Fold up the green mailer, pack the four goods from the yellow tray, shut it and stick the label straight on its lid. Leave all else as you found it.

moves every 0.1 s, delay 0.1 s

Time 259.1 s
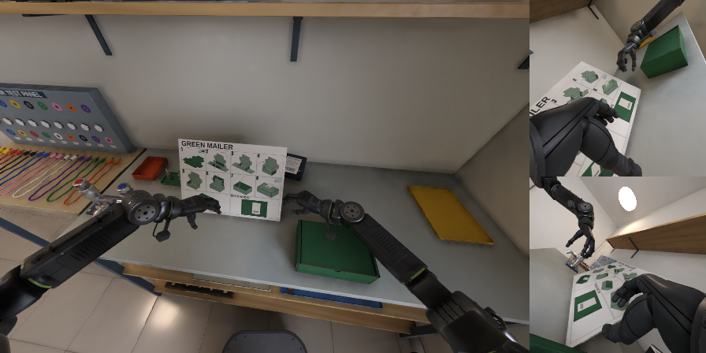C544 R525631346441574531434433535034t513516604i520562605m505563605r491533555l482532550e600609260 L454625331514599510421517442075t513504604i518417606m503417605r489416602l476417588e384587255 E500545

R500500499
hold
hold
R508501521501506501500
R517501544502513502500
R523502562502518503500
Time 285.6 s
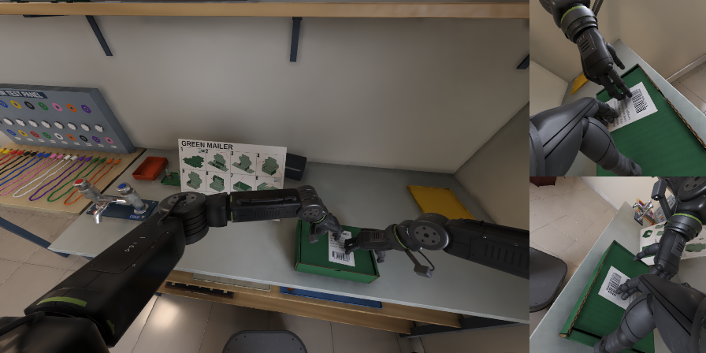C544 R576635305512599495409513540074t512496604i519583606m503582605r492534555l482533550e630551248 L550636320493600500401493492074t513504604i518417606m504419605r489416602l476417588e458583306 E500545

R497503487 L498503501
R497503487 L498503502m498495501
R497503487m504503500 L499503502m498494501
R497502487 L499503502
R497502487m504501500 L499504502m497495501
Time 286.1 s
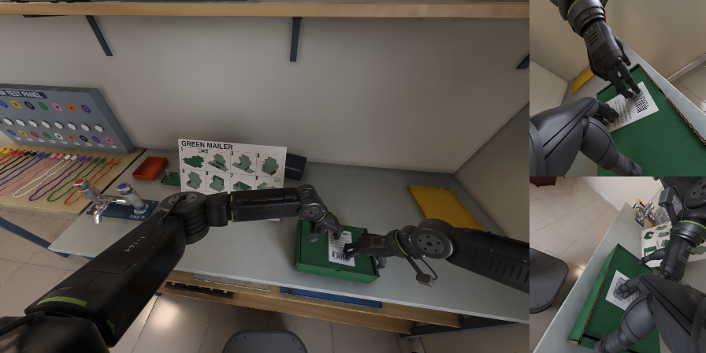C544 R575635300512599495409513540076t512496604i519583606m503586605r492534555l482533550e631557241 L550636320493600500401493493075t513504604i518417606m504417606r489416602l476417588e458583306 E500545

R497502488m504499501 L499504502
R497502488m504498501 L499503502m497497500
R498502490m503497501 Lm498499500
Rm503496501
Rm502496501 Lm499501500
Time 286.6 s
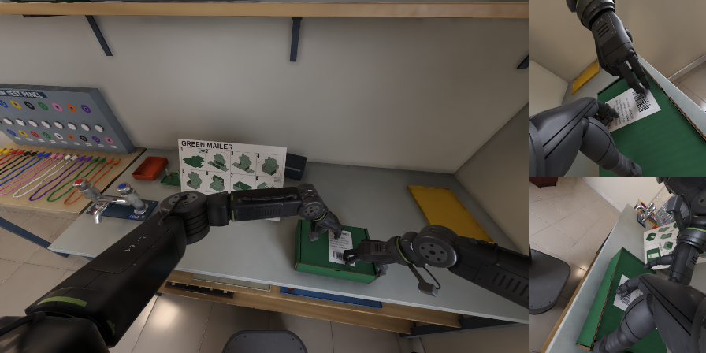C544 R574635296513599495409514540076t512496604i519583606m506587605r492534555l482533550e630562236 L550636321493600500401493493077t513504604i518417606m503413605r489416602l476417588e458583306 E500545

Rm501495501 L498503500m499502501
hold
Rm500495501 Lm499503501
Rm500495501 Lm499504501
Rm500494501 Lm499505501
R500500499m499494501 L498501500m499506501
R500491499 L498492500
R501481499m499493501 L497481500m500507501
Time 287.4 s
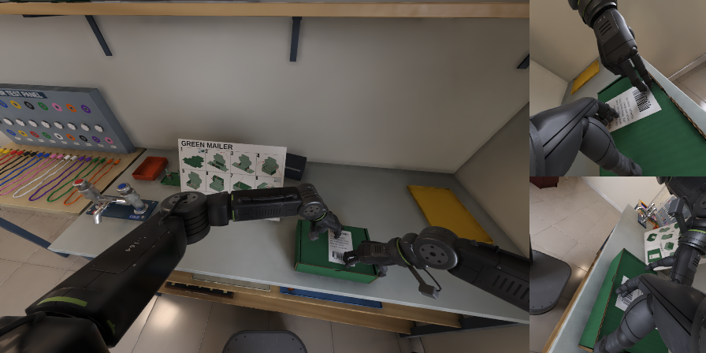C544 R573635296513599494409514540075t512496604i519583606m507584605r492534555l482533550e630562235 L550636321492600499401492493076t513504604i518417606m503414605r489416602l476417588e458583306 E500545

R505470498m499499500 L492468499m501503500
R511465497m499503499 L482461496500499500500m501499500
R523467498502503503500 L466464488501495497500
R534471502504506507500 L452471480502490492500m500498500
R546477505506508511500m500501500 L442479472502487489500
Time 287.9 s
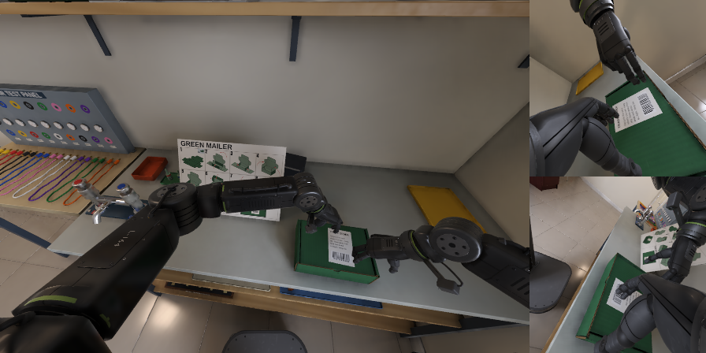C544 R578623296511599495410512541074t512496604i519583606m505582605r492534555l482533550e626572222 L543623319493600500401493489074t513504604i518417606m503418606r489416602l476417588e445578308 E500545

R553481507508510513500 L437483468502485488500
R556483508508511514500e487519478 L435484466502485488500
R554485508508511514500e490515487 L438486468502485488500
R539489506506508510500e495508495 L456490476501490492500
L477495487
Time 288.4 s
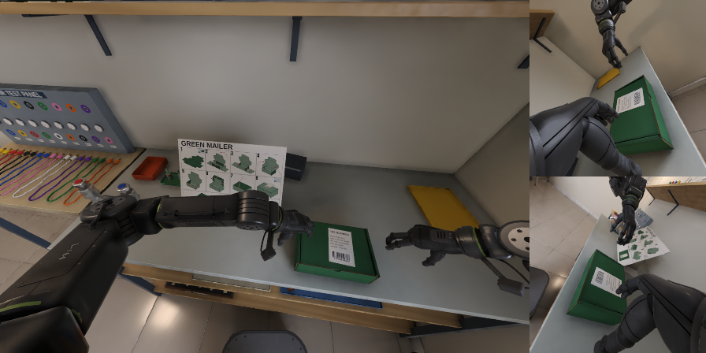C544 R600615300491599505417490554075t512496604i519583606m505583605r492534555l482533550e621580213 L518615307511599505406512468074t513504604i518417606m503418606r489416602l476417588e415583297 E500545

hold
L498500499
hold
hold
hold
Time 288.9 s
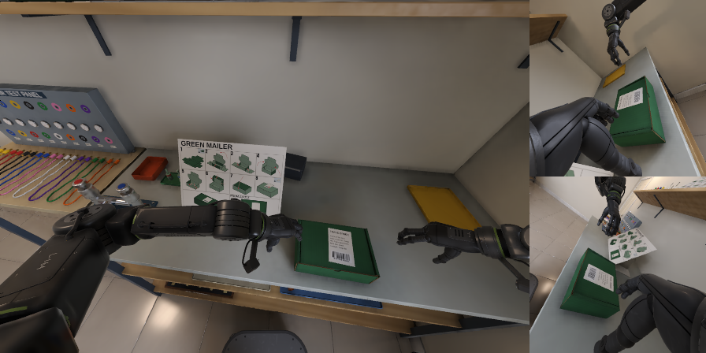C544 R603615300489599507418487556075t512496604i519583606m505583605r492534555l482533550e621581213 L515615305512599505407513466074t513504604i518417606m503418606r489416602l476417588e412583296 E500545

hold
hold
R499499499
hold
hold
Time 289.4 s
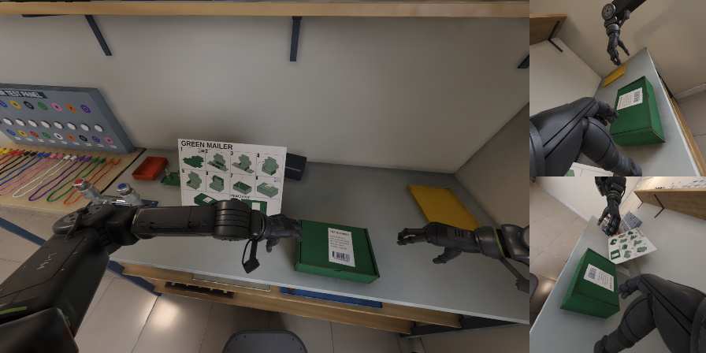C544 R603615300489599507418487556075t512496604i519583606m505583605r492534555l482533550e621581213 L515615305512599505407513466074t513504604i518417606m503418606r489416602l476417588e413583296 E500545

hold
hold
hold
hold
hold
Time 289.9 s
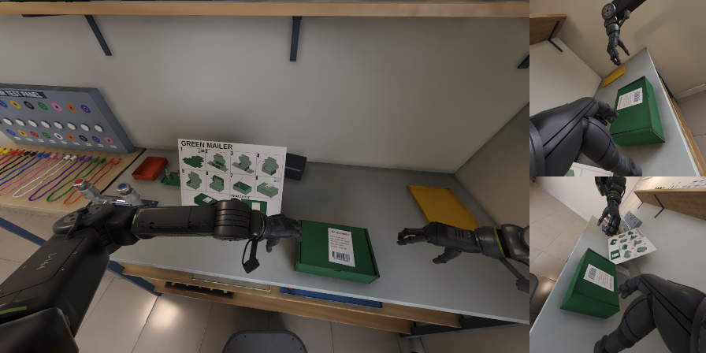C544 R603615300489599507418487556075t512496604i519583606m505583605r492534555l482533550e621581213 L515615305512599505407513466074t513504604i518417606m503418606r489416602l476417588e413583296 E500545

done
